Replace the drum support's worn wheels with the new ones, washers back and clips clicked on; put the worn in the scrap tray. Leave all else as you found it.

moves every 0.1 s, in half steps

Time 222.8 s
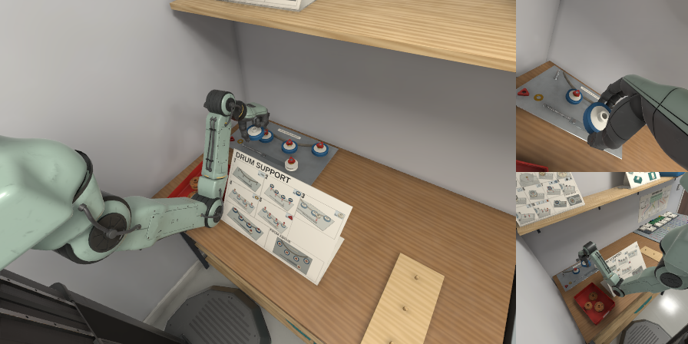C549 R480661444505600506565492576066t519511649i531597650m508596650r486551568e440671360

R443504586500496500500
R458506594502492501500
R474512597500490503500
R492516600499486502500
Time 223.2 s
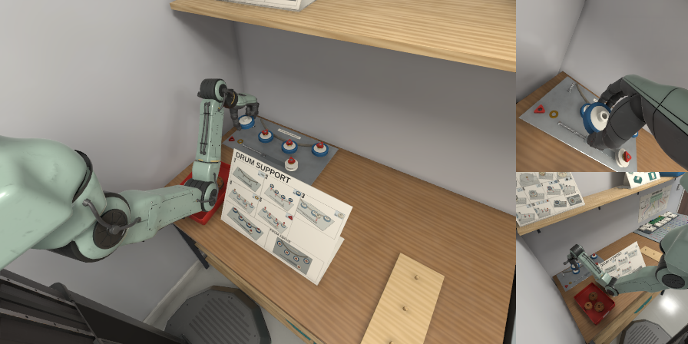C549 R471663465504600504560494580066t519511649i531597650m508596650r486551568e436664371

R508518600499484502500
R517516592499486504500
R524514585500486503500
R522512578502486501500
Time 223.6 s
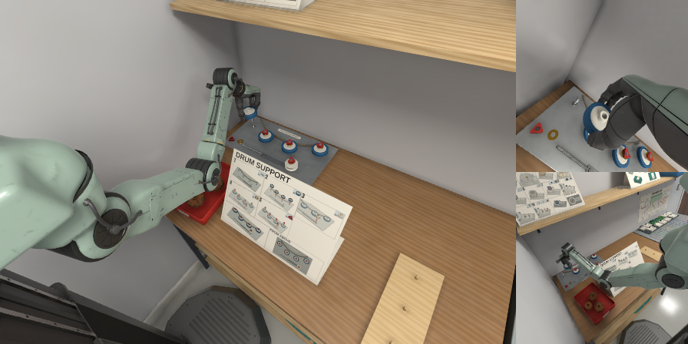C549 R474667483501600502552498586066t519511649i531597650m508596650r486551568e439652382

R516508570502490501500
R511506566500492500500
R506504563500492500500
R497500558502494501500
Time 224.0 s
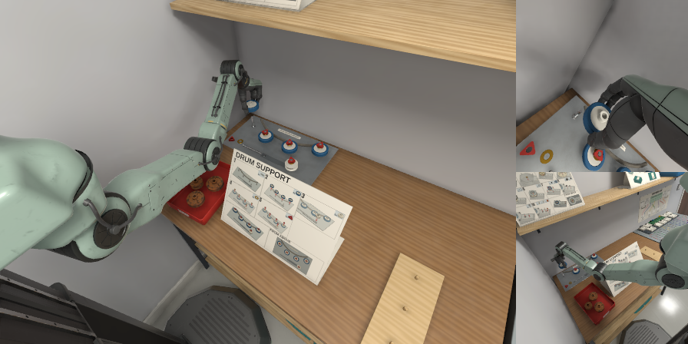C549 R475669500500600499545501589066t519511649i531597650m508596650r486551568e442637391

R492496554503496500500
R492496549
R490496539503498500500
R492496525
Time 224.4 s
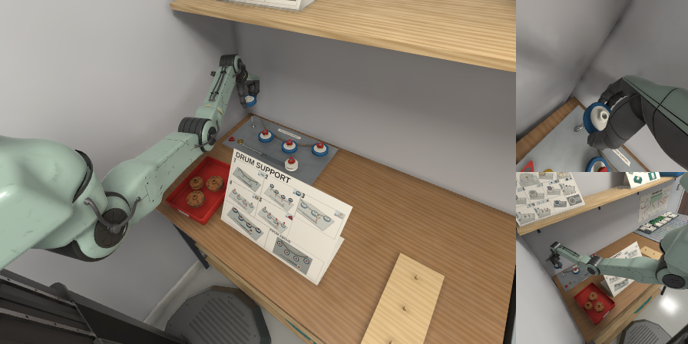C549 R473669510500600499543501590066t519511649i531597650m508596650r486551568e442623398

R498496511
hold
hold
hold
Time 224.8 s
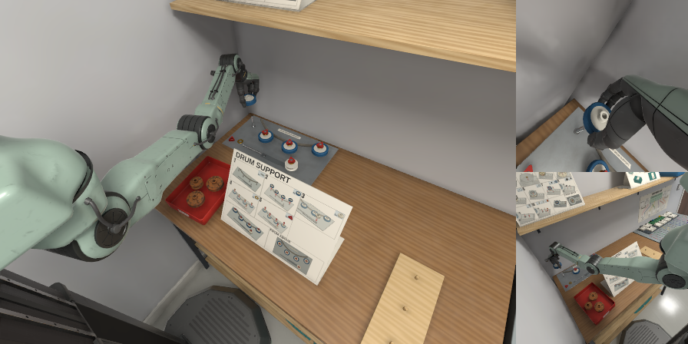C549 R473668510500600500543500590066t519511649i531597650m508596650r486551568e441621399

hold
R501500498
R501508498e500506500
R500522500e499518502
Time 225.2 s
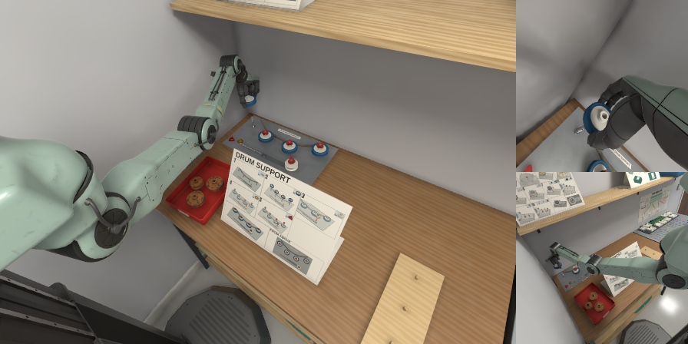C549 R473670510500600500543500590066t519511649i531597650m508596650r486551568e442622398

R500538500e499532502
R500546500e500540500
R500540500e500538500
R500532500e499536502
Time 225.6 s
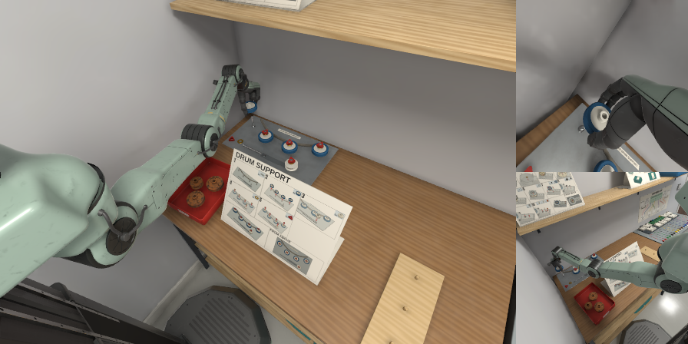C549 R473679510500600500543500590066t519511649i531597650m508596650r486551568e441630398

R500534500e499538502
R501540498e499540502
R500532500e499536502
R500514500e499526502
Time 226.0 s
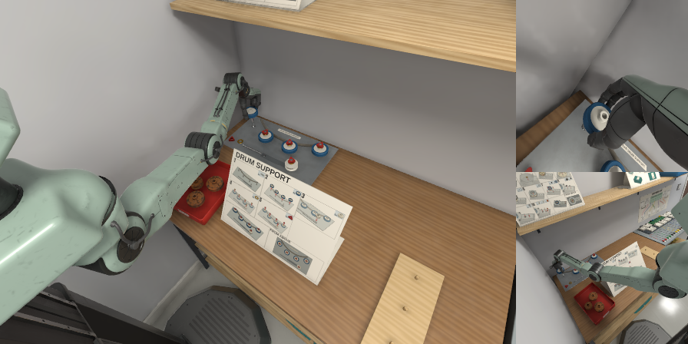C549 R473687511500600500543500590066t519511649i531597650m508596650r486551568e441638398

hold
hold
hold
hold
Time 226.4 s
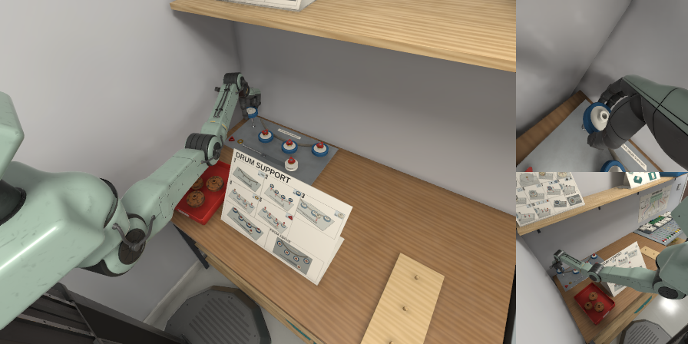C549 R473687510500600500543500590066t519511649i531597650m508596650r486551568e441639398

R495488493498502499500
R491474486
R484468478
R483474474
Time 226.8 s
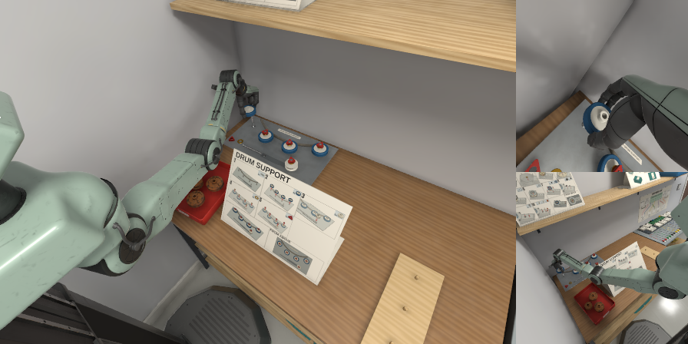C549 R471682508501600500544500590066t519511649i531597650m508596650r486551568e440644397

R489494485
R498514499
R512522516
R523518528
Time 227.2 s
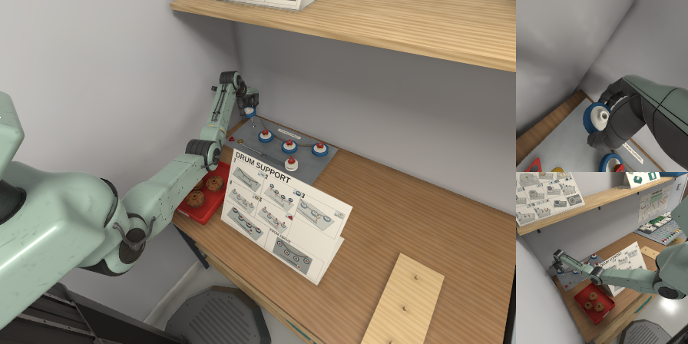C549 R471684508501600499544500590066t519511649i531597650m508596650r486551568e440645397

R520516523t499517499i500493499
R511518512
R505512504
hold
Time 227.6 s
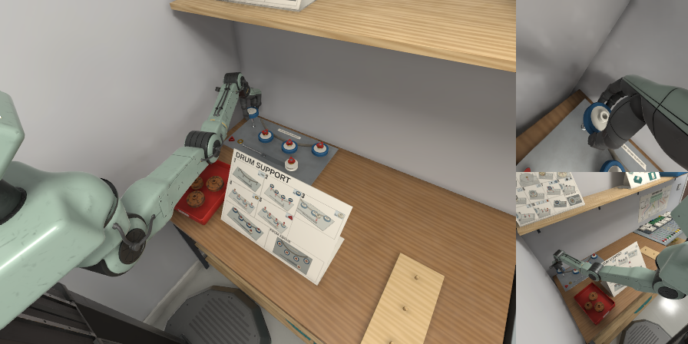C549 R473687511500600499544500590066t518511649i531596650m508596650r486551568e442638399

hold
R499502502
R497504503t502517499
R499506502
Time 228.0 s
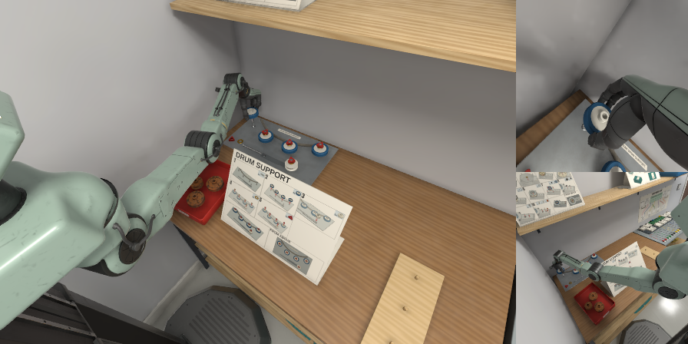C549 R473688511500600500544500590066t518511649i531596650m508596650r486551568e441637399

R500508500
R500510500
R500510500
R500514500
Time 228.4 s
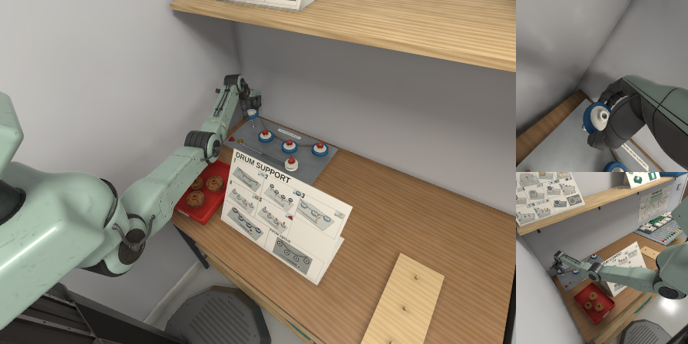C549 R473690511501600500544500590066t519511649i531597650m508596650r486551568e441637399

R500516500
hold
R498500499
hold
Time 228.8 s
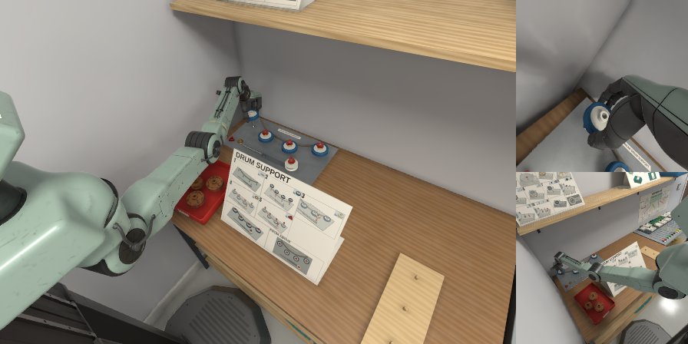C549 R473691511501600500544500590066t519511649i531597650m508596650r486551568e441638399

hold
R498512499
R498526499
R498536499
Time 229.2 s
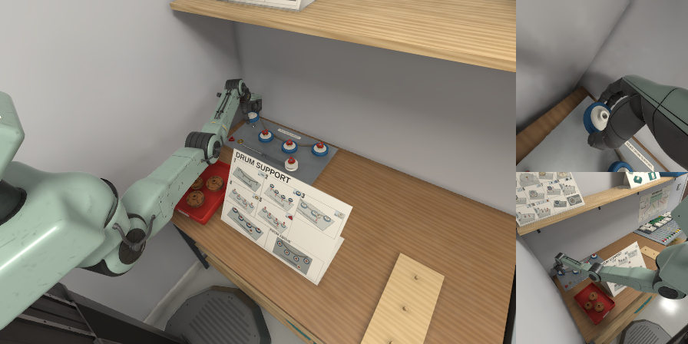C549 R473695511501600500544500590066t518511649i531597650m508597650r486551568e441638399

R498538499
R498536499
R498528499
R498516499
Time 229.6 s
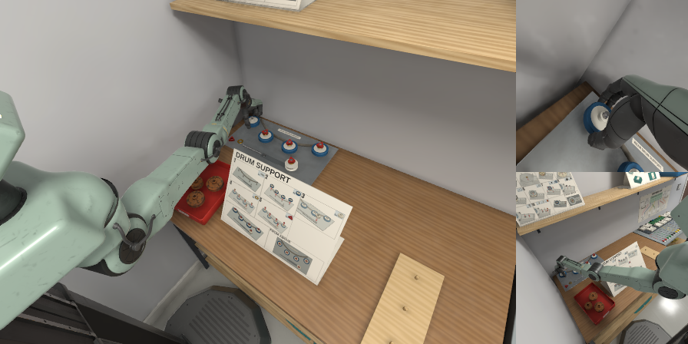C549 R473702511500600500544500590066t518512649i531597650m508597650r486551568e442638399

hold
hold
Rt503516499
Rt502512500i499494500m500493499
Rt501504500i500498500m500497500
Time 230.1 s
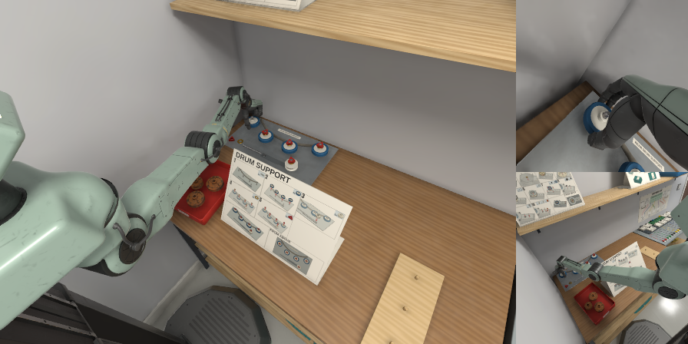C549 R473702511500600500544500590066t519511649i531597650m508597650r486551568e442638399

Rt499500500i500501500m500501500
Rt499499500
Rt500499500i500501500m500501500
hold
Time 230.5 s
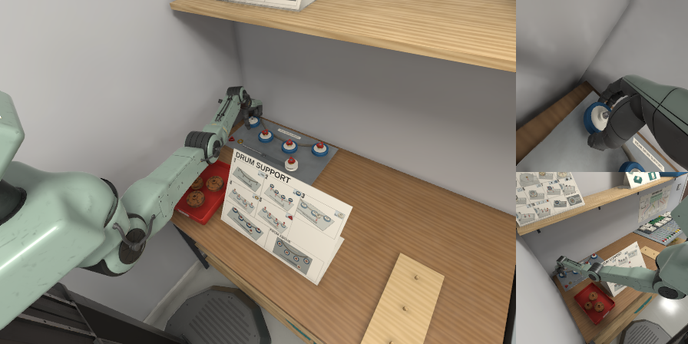C549 R473702511500600500544500590070t518510649i532599650m508599650r486551568e441638399

Rt501497500i500503500m500502500
Rt501494500i500507500m500508500r500499503
Rt501492500i499510500m500513499r500498507
Rt500495500m500508500r500497508
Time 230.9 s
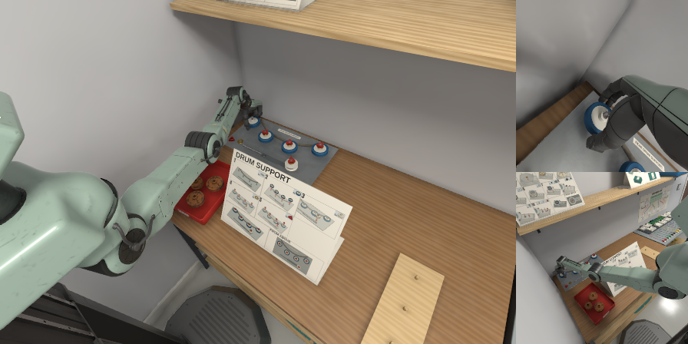C549 R473702511500600500544500590083t519504649i531606650m508607650r487550571e441638399

Rt500498500m500503500r500499507
Rr500500505
Rr500500503
hold
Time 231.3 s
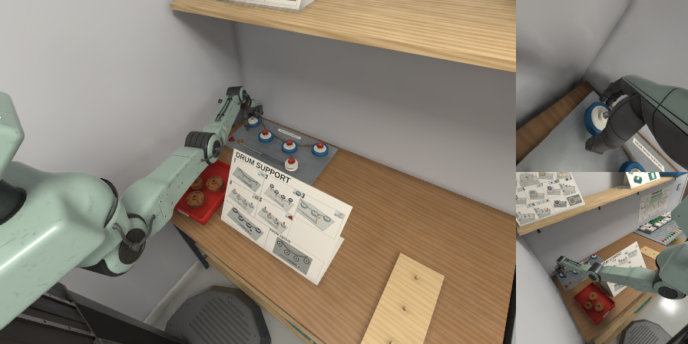C549 R473702511500600500544500590089t519502649i531610650m508610650r487549578e441638399

R502496501r500500501
R500486500
R500472500
R500456500
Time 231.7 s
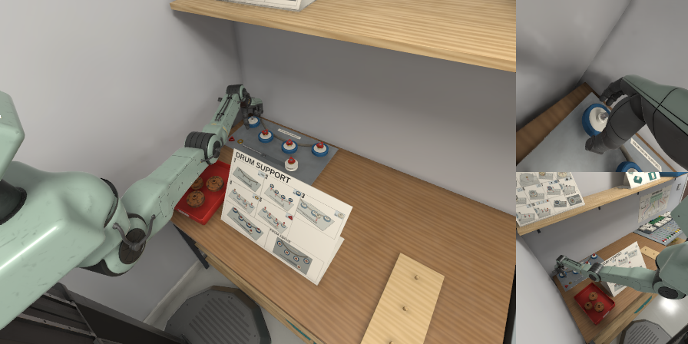C549 R473699511500600500544500590089t519502649i531610650m508610650r487549580e441638399

R500446500
R498454496
R495464490
R487478478
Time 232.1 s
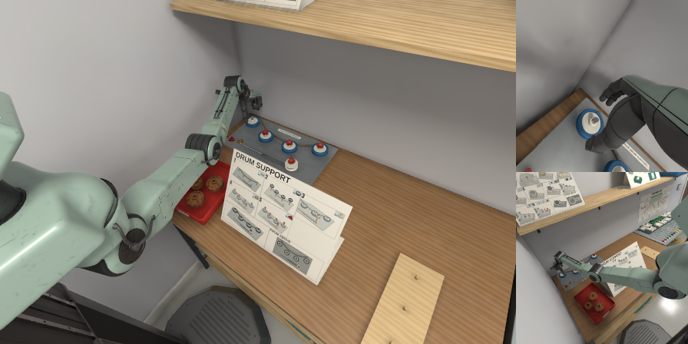C549 R473690510501600500544500590089t519502649i531610650m508610650r487549580e441641398

R479488469
R479496466
R483498471
R490500481
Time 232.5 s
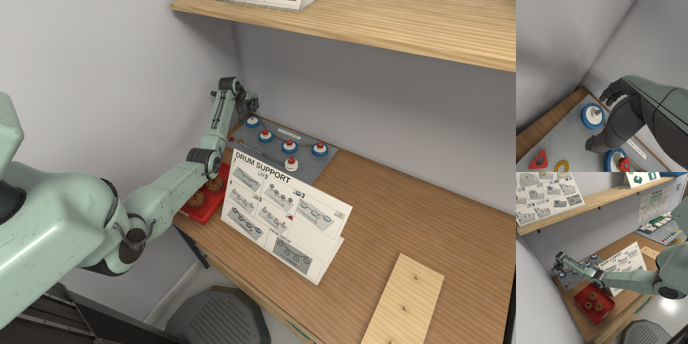C549 R469687503501600501544499590089t519502649i531610650m508610650r487549580e439653393

hold
hold
R500500500
hold
Ri499501500m500498500
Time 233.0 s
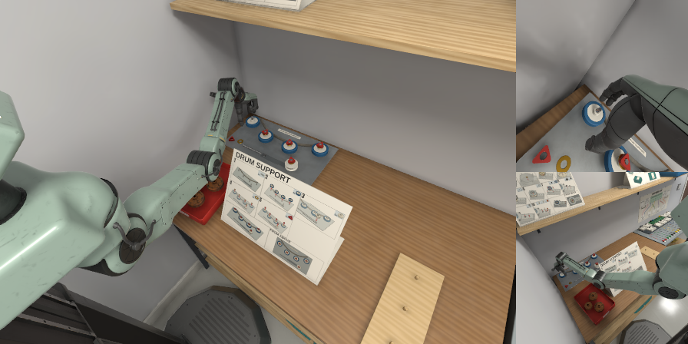C549 R468687502501600500544500590089t519502649i531610650m508610650r487549580e438654393

Rt501496500i497505500m499481494
Rt500491500i493511500m498458478
Rt500487499i492512499m499452456
Rt500489498i492508498m501466454
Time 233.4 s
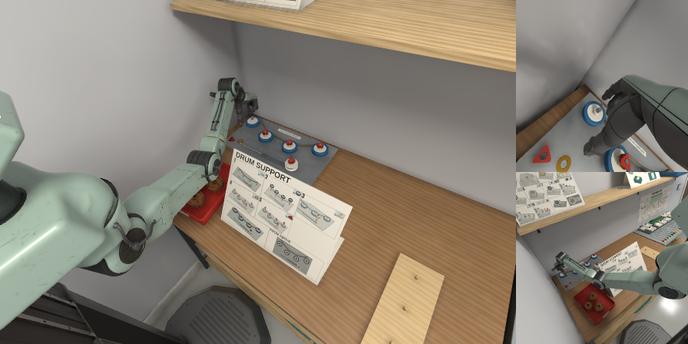C549 R468687502500600500544500590083t519495649i525619650m506576634r487549580e439653393

Ri496504499
hold
Rm501499492
hold
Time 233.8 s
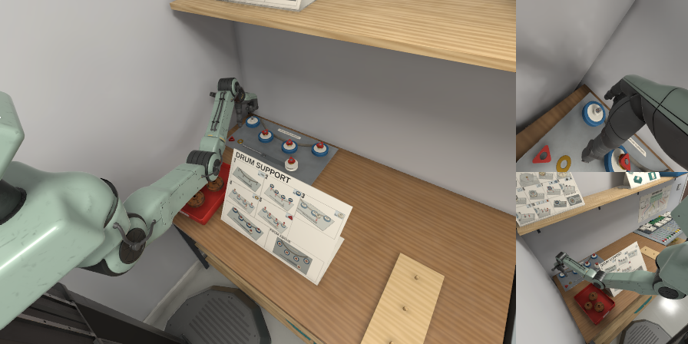C549 R468687502500600500544500590082t519487647i520624649m508553594r487549580e438653393

hold
Rm500500499
hold
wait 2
R497500495t500509502i499497501
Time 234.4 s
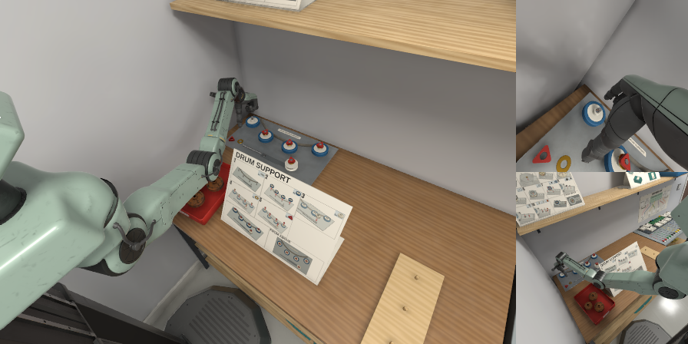C549 R468687502500600500544500590082t519487647i520624649m508553590r487549580e438653393

R494502489t500512502i499493501
R492502488t500514501i500490501
R494502489t500512500i500491500
R492502485t500510500i500494499
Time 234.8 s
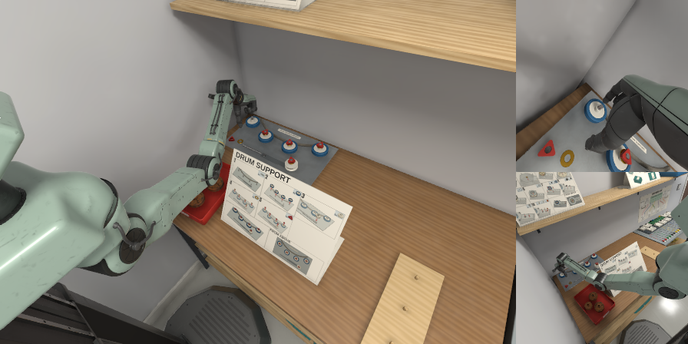C549 R467688500501600500544500590058t519504649i519611650m508553590r487549580e438657391

R490500481t500509499i500494499
R489500477t500509494i500492500
R486500474t501511486i500491495
R484500473t502510483i501490489
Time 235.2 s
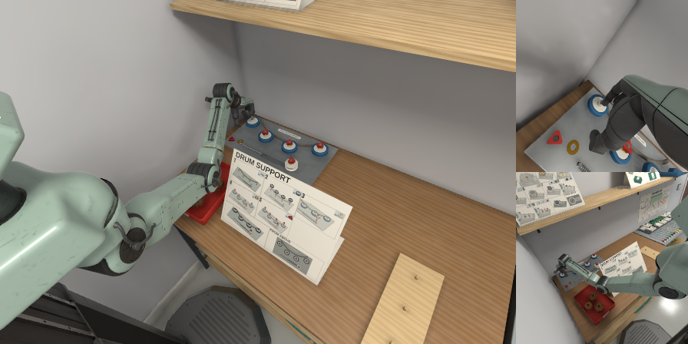C549 R464688494501600500544499590038t520518639i519599647m508553590r487549580e436663388

R487500473i502491485
R488502474t501505493i502491486
R487502475t501507497i502491491
R489504477t500503498i499500501
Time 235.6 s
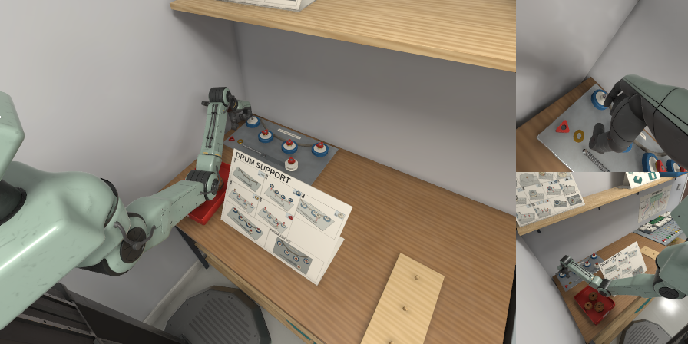C549 R461688489501600500544499590026t522525629i522588631m508553590r487549580e434668384

R489504477t501505499i500499502m500500498r500500498
R490508481t500497500i500499499m500500499r500499500
R492510485t500501500i501498496r500500501
R494514489m500500501r500500501
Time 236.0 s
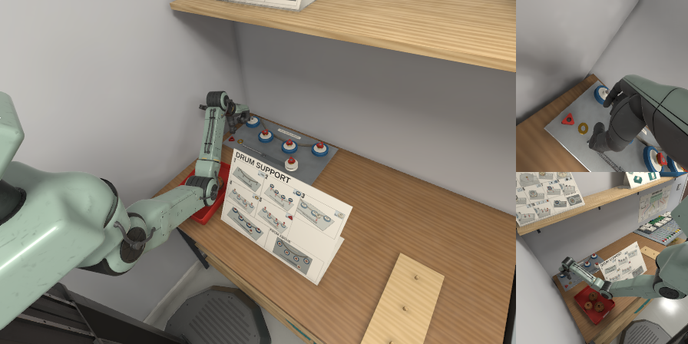C549 R459690484501600500544500590024t522527628i522587630m508553589r487548580e433672381

R495518493t500501500i500499499
R497518495t500501499i500495499m500500499r500500499
R497520495t500500501i500499500m500500501r500500499
R498530496t500501500i500500501m500500501r500500501
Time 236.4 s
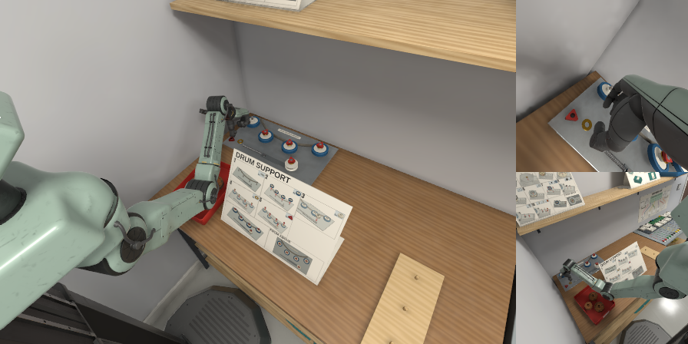C549 R458694483500600500544500590021t522528628i523584629m508553589r487548579e432675379

R498540499t500504500i500497500m500500498r500500499
R500544500t500501500i500499500m500500499r500500501
R500544500t500499500m500500501
R501538498r500500501
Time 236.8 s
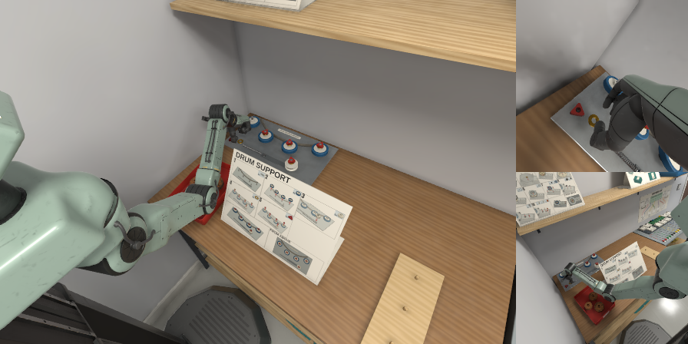C549 R458703483500600499544500590019t522530628i523583630m508553589r487548580e432678376

R500528500m500500501
R498516499
hold
hold
hold
